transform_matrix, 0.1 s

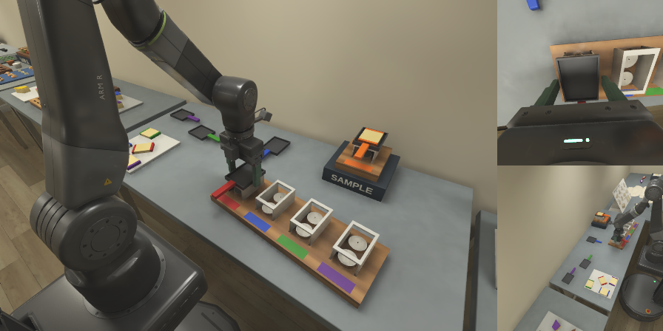R 408 -52 78, 1 0 -100, -10 -99 0, 82. Base. Camera 26 -385 512, 60 50 -62, 60 -80 -5
matrix: 0.994 -0.105 0.007 0.408 -0.105 -0.994 -0.001 -0.052 0.007 0.000 -1.000 0.078; gripper: 0.082
base: 0.000 0.000 0.000

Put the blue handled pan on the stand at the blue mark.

matrix: 0.994 -0.105 0.007 0.409 -0.105 -0.994 -0.001 -0.051 0.007 0.000 -1.000 0.084
